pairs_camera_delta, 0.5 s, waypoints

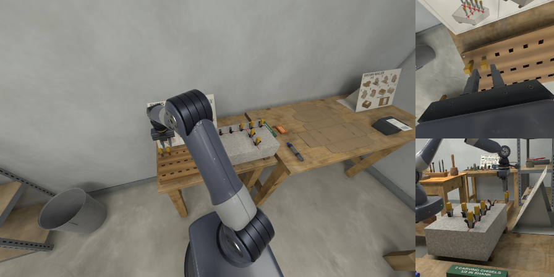R -232 35 787, -1 67 74, 96 -19 19, 28. Base. Camera 699, 0 -68 -74

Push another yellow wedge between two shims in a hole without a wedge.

position x=+0 y=+17 z=+21 rotation rx=+0.0 ry=+0.0 rz=+0.1 | base forward=+0 left=+0 turn_left=+0.0
